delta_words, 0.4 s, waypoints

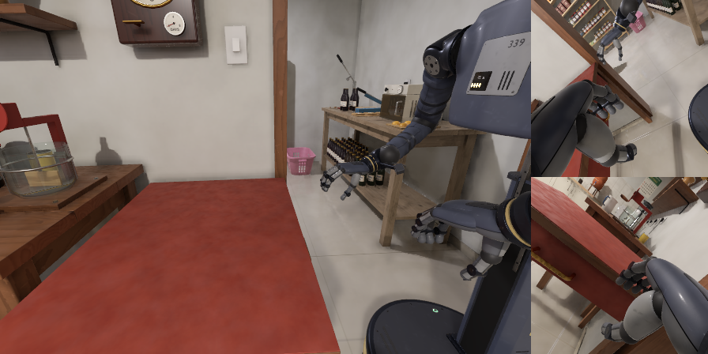R 228 343 758, -52 85 -8, -84 -52 -15, 62, tips 15 9 124, 21 85 125, 4 85 125, -13 86 122, -27 88 109. L 303 268 335, -3 97 25, 10 25 -96, 56, tips 15 -11 124, 21 -82 125, 4 -82 125, -13 -82 121, -28 -85 109. Base. Camera 1161, -1 35 94, 100 3 0

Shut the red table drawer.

done
